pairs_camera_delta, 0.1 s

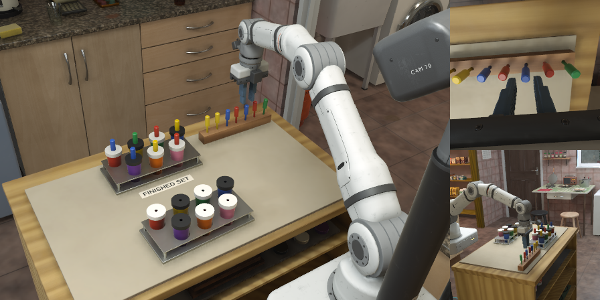R 69 -163 1522, -5 79 61, 84 -30 46, 23. Base. Camera 1815, 5 -79 -61

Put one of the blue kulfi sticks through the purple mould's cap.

position x=+0 y=+1 z=+0 rotation rx=-0.1 ry=+0.4 rz=+0.3 | base forward=+0 left=+0 turn_left=+0.0
